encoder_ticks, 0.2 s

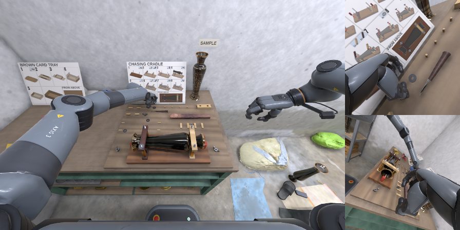R joints 55 108 -61 104 157 -67 -85, 462 -352 221, 5 23 -97, 17 96 24, 17, tips 17 23 107, 26 70 109, 6 44 75, -13 40 66. L joints 77 34 -96 51 98 -28 8, 769 154 24, -2 -3 -100, -91 41 1, 15, tips 17 -25 107, 26 -68 108, 6 -44 75, -13 -40 67. Torso joints 626. Base. Head 0 47. Camera 130 0 601, 68 0 -73, 0 -100 0
2677,3271,1350,3227,3835,1283,1085,17,17,23,107,26,70,109,6,44,75,-13,40,66,2919,2436,952,2625,3166,1729,2143,15,17,-25,107,26,-68,108,6,-44,75,-13,-40,67,626,0,0,2048,2049,2583

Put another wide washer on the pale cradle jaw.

2677,3271,1350,3227,3835,1282,1086,17,17,23,108,26,70,109,6,44,74,-13,40,66,2918,2435,951,2625,3164,1731,2144,15,17,-24,107,26,-69,109,6,-44,75,-13,-41,67,626,0,0,2048,2049,2583
